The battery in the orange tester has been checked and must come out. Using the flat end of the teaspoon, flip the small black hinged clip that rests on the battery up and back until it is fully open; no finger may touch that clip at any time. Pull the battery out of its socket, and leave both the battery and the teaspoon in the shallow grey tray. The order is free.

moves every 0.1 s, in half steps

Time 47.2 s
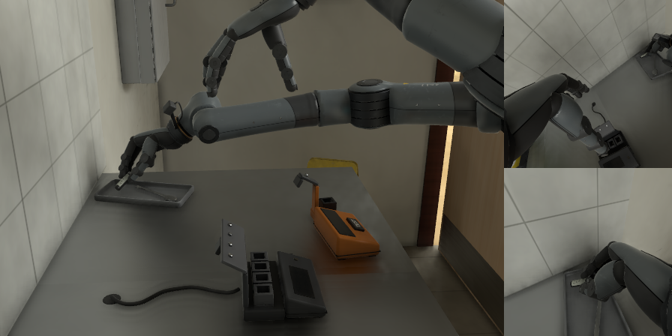C520 R431609528455575452426500568006t516533624i524556625m506555625r486543556e562568525 L501541454500600500600500505096t517513622i529394623m506393625r482393621e567524381

R501518498
R500510500
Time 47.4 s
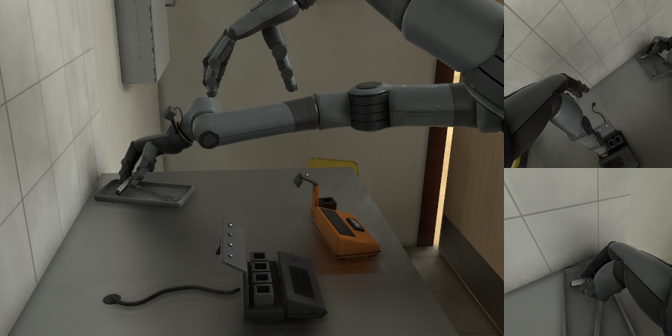C520 R431611528455575452426500568006t516533624i524556625m506555625r486543556e561569525 L501541454500600500600500505096t517513622i529394623m506393625r482393621e567524381

hold
hold
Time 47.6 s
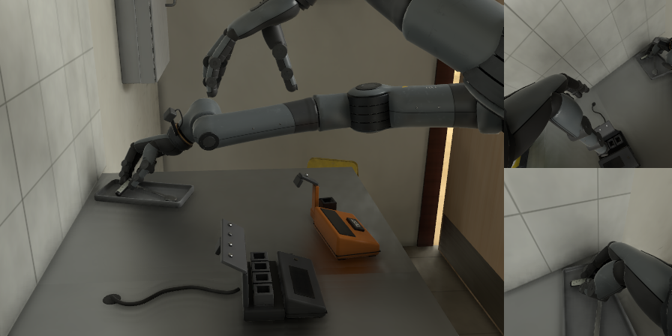C520 R431612528455575452426500568006t516533624i524556625m506555625r486543556e561569525 L501541454500600500600500505096t517513622i529394623m506393625r482393621e567524381

Rt502508498i500494498
Rt501503499i500497499m500499500
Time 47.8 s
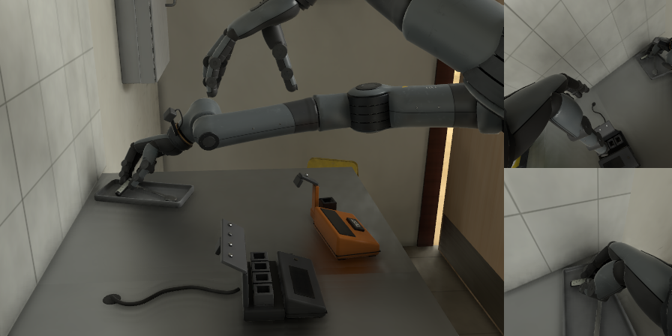C520 R431612528455575452426500568007t516533624i524556625m506555625r486543556e561569525 L501541454500600500600500505096t517513622i529394623m506393625r482393621e567524381

Rt500499500i500501500m500501500
Rt500499500
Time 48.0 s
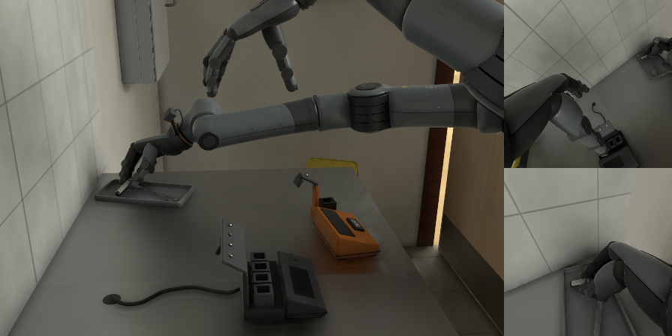C520 R431612528455575452426500568008t516532624i524557625m506556625r486543556e561569525 L501541454500600500600500505096t517513622i529394623m506393625r482393621e567524381

Rt500499500i500502500m500502500
Rt500498500i500502500m500503500
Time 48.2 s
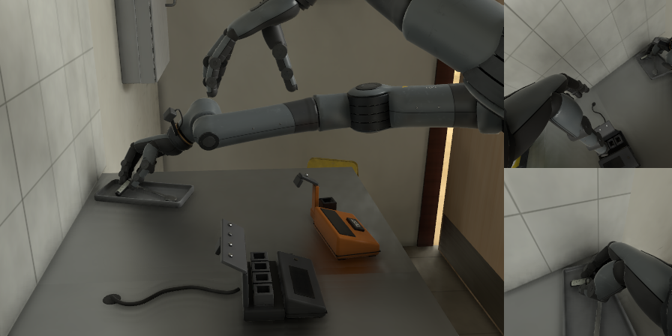C520 R431612528455575452426500568010t516531624i524558626m506557625r486543556e561569525 L501541454500600500600500505096t517513622i529394623m506393625r482393621e567524381

Rt500496500i500504500m500504500
Rt500493500i501509500m500509500r500499504
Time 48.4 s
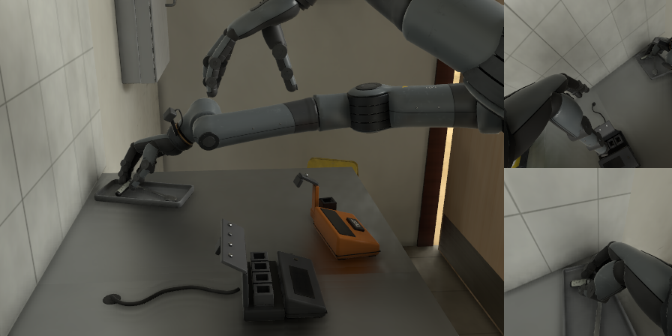C520 R431612528455575452426500568013t516529624i525559625m506559625r486543556e561569525 L501541454500600500600500505096t517513622i529394623m506393625r482393621e567524381

Rt500496500m500507500r500497506
Rt501500500i500505500r500497507
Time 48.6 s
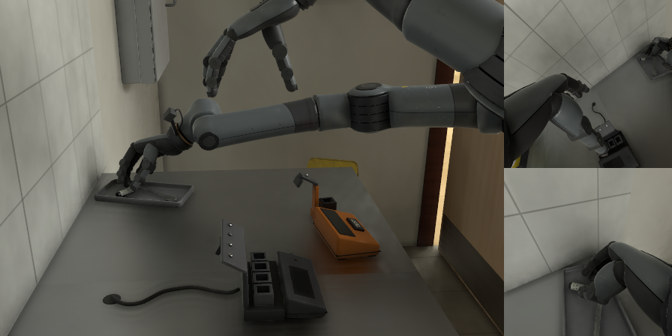C520 R431612528455575452426500568021t516526624i525564625m506563625r487542558e561569525 L501541454500600500600500505096t517513622i529394623m506393625r482393621e567524381

Ri500501500r500499506
Ri500500499r500500504
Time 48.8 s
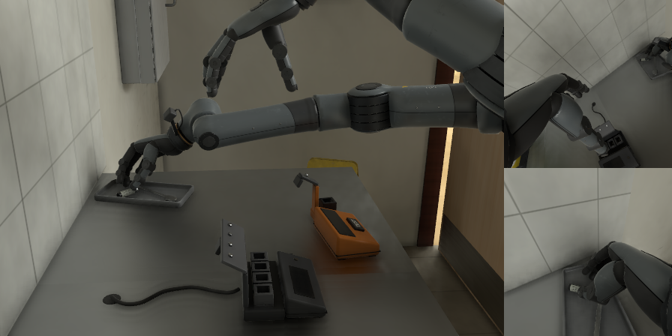C520 R431612528455575452426500568023t517527624i525567625m506566625r487540564e561569525 L501541454500600500600500505096t517513622i529394623m506393625r482393621e567524381

Rr500501503
R500488500
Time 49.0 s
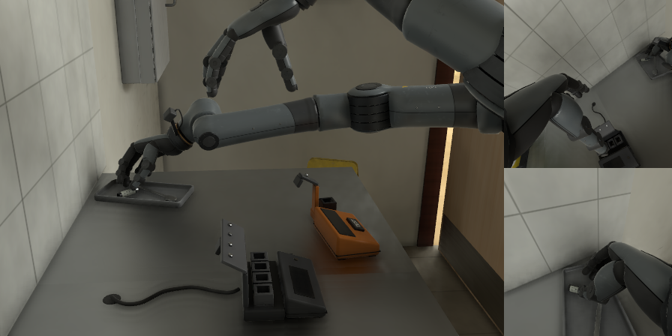C520 R431612528455575452426500568022t517527624i525566625m506566625r487540565e561569525 L501541454500600500600500505096t517513622i529394623m506393625r482393621e567524381

R500474500
R502454501
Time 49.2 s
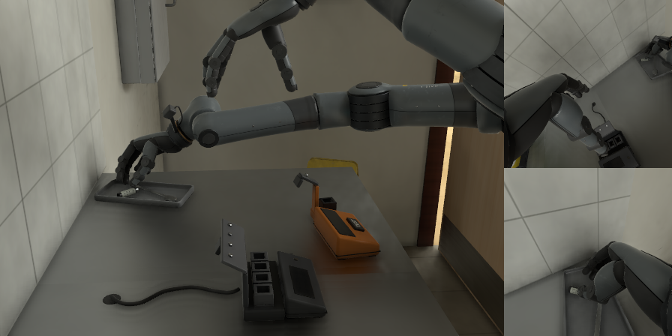C520 R431610528455576452427500568022t517527624i525566624m506566625r487540566e561568525 L501541454500600500600500505096t517513622i529394623m506393625r482393621e567524381

R503438499
R513426498
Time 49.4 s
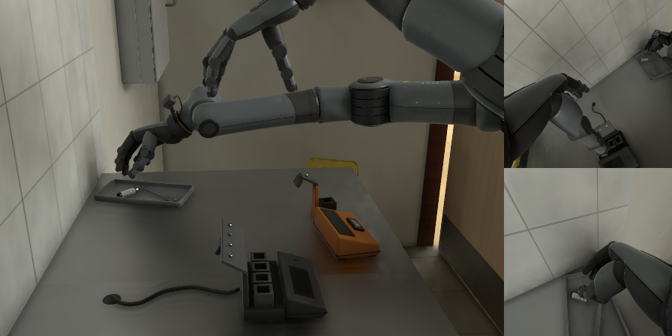C520 R431603528455575452427500568022t517527624i525567624m506566625r487541566e562566527 L501541454500600500600500505096t517513622i529394623m506393625r482393621e567524381

R525422495e528456551
R538422493
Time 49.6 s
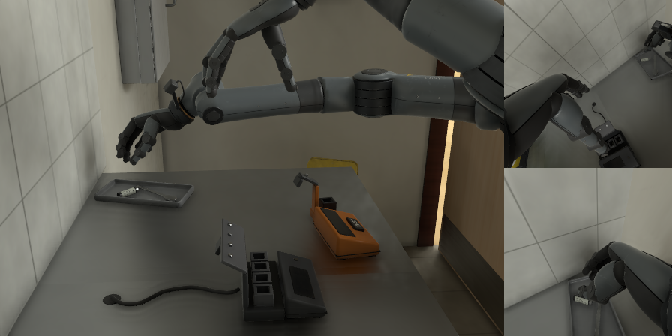C520 R433595527455576452427499568022t517527624i525567624m506566625r487541566e565561532 L501542453500600500600500505096t517513622i529394623m506393625r482393621e567524381

R545432492
R539446493498498499500
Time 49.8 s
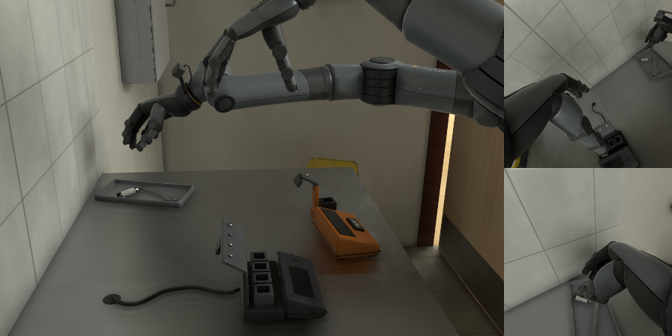C520 R438587527455576452427499568022t517527624i525567624m506566625r487541566e570557538 L501541454500600500600500505096t517513622i529394623m506393625r482393621e567524381

R528462494
R515480497
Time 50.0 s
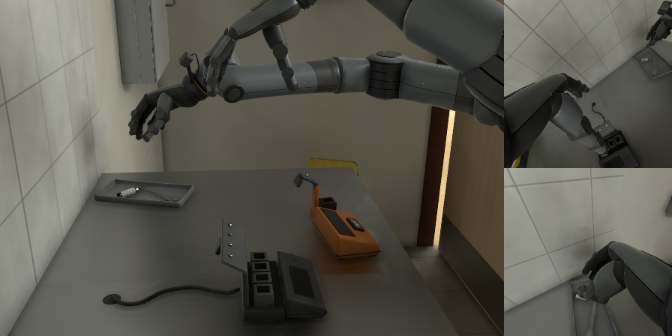C520 R442582526455575452426500568022t517527624i525567624m506566625r487541566e572555541 L501541454500600500600500505096t517513622i529394623m506393625r482393621e567524381

R505494498
hold
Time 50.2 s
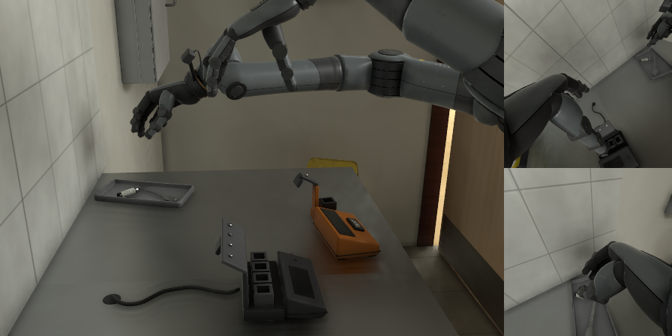C520 R442582526456575452426500567022t517527624i525567624m506566625r487541566e573555542 L501541454500600500600500505096t517513622i529394623m506393625r482393621e567524381

hold
hold
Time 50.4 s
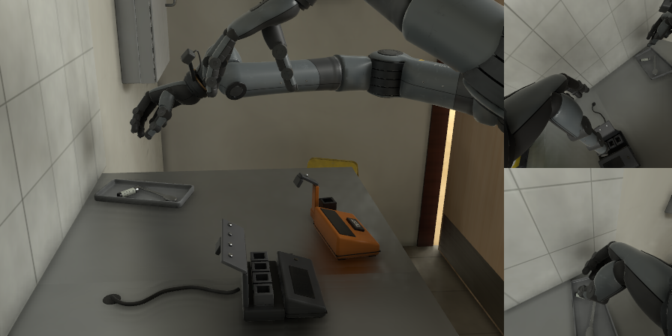C520 R442582526456575451426500567022t517527624i525567624m506566625r487541566e573555542 L501541454500600500600500505096t517513622i529394623m506393625r482393621e567524381

hold
hold
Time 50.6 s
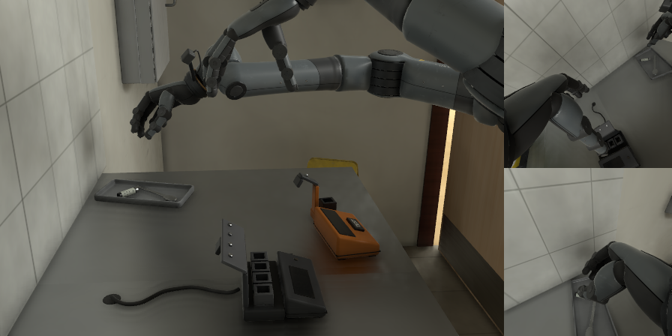C520 R442582526456575451426500567022t517527624i525567624m506566625r487541566e573555542 L501541454500600500600500505096t517513622i529394623m506393625r482393621e567524381

hold
hold
